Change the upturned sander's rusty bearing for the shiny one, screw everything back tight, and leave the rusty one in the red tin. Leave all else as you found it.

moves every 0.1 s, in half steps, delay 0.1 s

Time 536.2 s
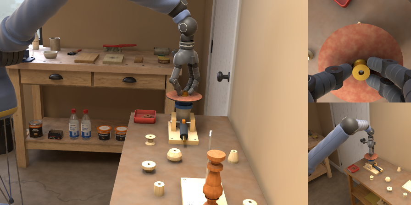C519 R537612627500600500584500554021t500477676i515521678m485521678e436492585

Rt500504500i500494500m500500499
R496496499500502500500t500506498i500495498m500495498
Rt500519492i500485494m500485494
R496498499500502500500t500529485i500477489m500476490
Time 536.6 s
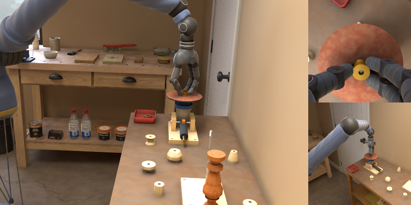C519 R537612627500600500585500552018t500479677i515519679m485520678e436493585

Rt500523489i500481492m500481493
R496496499500502500500t500523489i500480491m500480492
R496496499500506500500t500525488i500479491m500478492
R498496502500522500500t500528486i500476489m500476490
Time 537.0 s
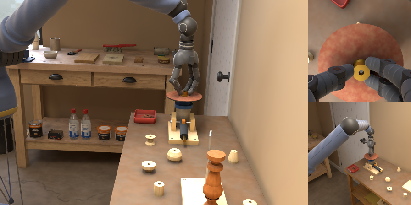C519 R537612627500600500586500551015t500481676i515518678m485519678e436493584

R498496502500538500500t500531484i500474488m500473489
R498496500500550500500t500532483i500474488m500473488
R500496500500556500500m500472488e517522494
R500496498498550500500m500471487
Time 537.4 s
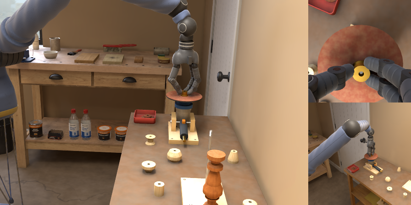C519 R536612628500600501597499525014t500481676i515515678m485520678e437496581

R501494496498540502500i500478489
R499494494500530502500
R499494494500522500500i500481490m500470487
R499494492498516500500
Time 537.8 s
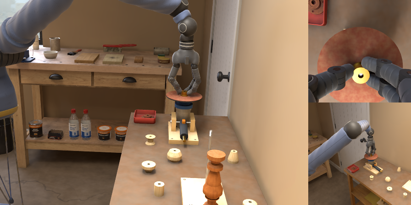C519 R537613629500600501600500500013t500481676i515512677m485521678e438499579

R499494492498514500500
hold
Ri500483491m500469486
hold
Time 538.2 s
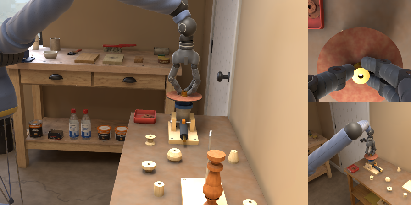C519 R537613629501600501600500494012t500481675i515511677m485521678e438500578

hold
R496496499500500500500
hold
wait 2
R496496501500500500500
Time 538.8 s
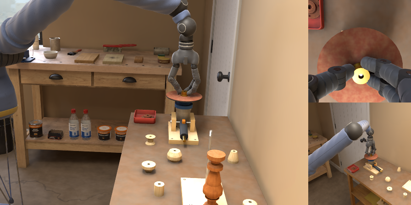C519 R537613629501600501600499494012t500481675i515511677m485521678e438500578

hold
Ri500486493m500467485
R498496500i500498500m500465484
Rt500530483i500507504m500464483
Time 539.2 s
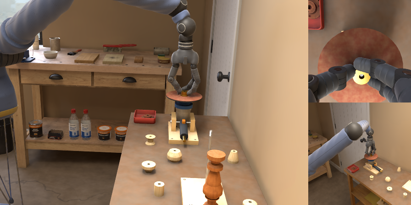C519 R536613629501600501600499494005t500483675i515498670m485523678e438500577

Rt500531483i500509505m500463483
R498496500500500500500
hold
hold
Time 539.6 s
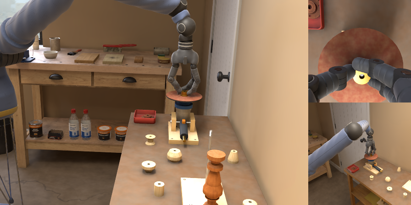C519 R536613629501600501600499494005t500483675i515498670m485523678e438500578

Ri500509505m500462481
Rt500522489i500507504m500472489
R501496494500500502500t500507498i500502501m500491498
R501494490497502504500t500499500i500501500m500501500
R501494490t500498500i500503500m500502500
R501494492t500498499i500505501m500503500
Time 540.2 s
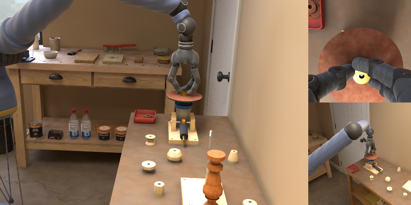C519 R536612629500600500600500494007t500481676i515498670m485524679e438500579

R499494492t500497499i500509502m500504500
Rt500494500i500524507
Rt500493500i500532509m500500499
R499498494500496500500t500495501i500538511
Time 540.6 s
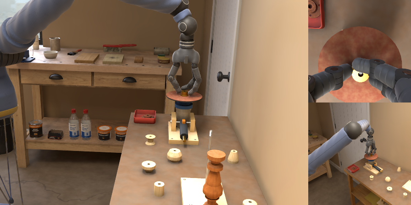C519 R537612628500600500600500493014t500476675i515499668m485527679e438500579

R501500492500482500500t500499501i500542511
R503504490498468500500i500541510
R499502496498462500500i500508502
R494494501500464500500i500490499
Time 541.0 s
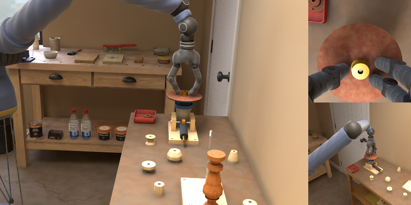C519 R537613627500600500600500506037t500472677i515538679m485526678e438499580

R494494501500478500500t500509497i500488497m500493498
R496496499t500520492i500481494m500484495
Rt500525490i500481494m500480494
Rt500494502i500497501m500505502
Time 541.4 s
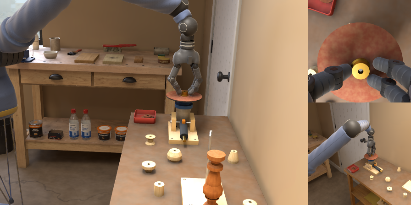C519 R537612627500600500597500522023t500478675i515528677m485520676e437497581

Rt500494502i500507503m500505502
Rt500508497i500497500m500494498
R498496500t500525489i500484494m500481493
R496494499t500533484i500475491m500474490
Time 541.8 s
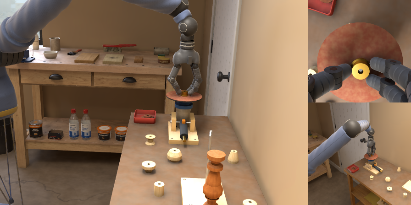C519 R537612627500600500597500522024t500477676i515526677m485521677e438497581

R498492500500502498500i500481493
Rt500531485i500482493m500476490
R498494500
Rm500475489
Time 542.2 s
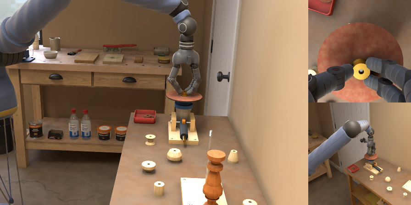C519 R537612627500600500598500522015t500480675i515519676m485518677e437497581

Ri500482493
R498494500502502502500
R498494500502504502500
R498494500500512500500
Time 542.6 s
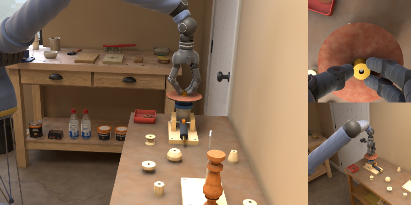C519 R537612627500600500598500521015t500480675i515519676m485518677e437497580

R498494500500518500500
R498494500500520500500
R500494498500522502500
R498494498502522502500e511510506
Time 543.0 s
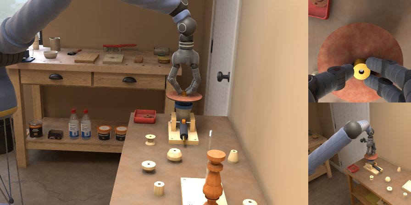C519 R537612627501600500600499510015t500481675i515519676m485518677e437498579

R498494498502520500500
R498494500500516500500
R498494500500512500500t500530484i500481492m500480490
R500494500500510500500
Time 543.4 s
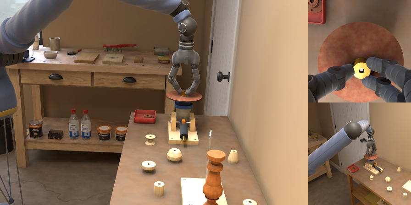C519 R536612627500600500600500497013t500481675i515519676m485514676e438499579

R498494500500508500500
R498494500500508500500
R498494500500508500500
R498494500500510500500
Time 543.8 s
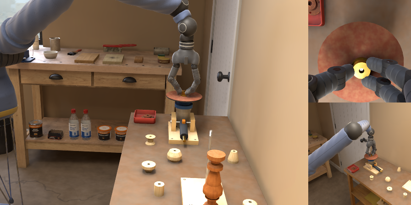C519 R536612627500600500600500493013t500481675i515519676m485514675e438500578

R498494500500510500500
R496496499500496500500
hold
hold
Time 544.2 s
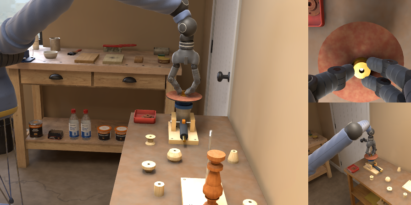C519 R536612627500600500600500494013t500482675i515520676m485514675e438500578

hold
hold
R498496500500512500500
R498496500500522500500
R496496499500526500500
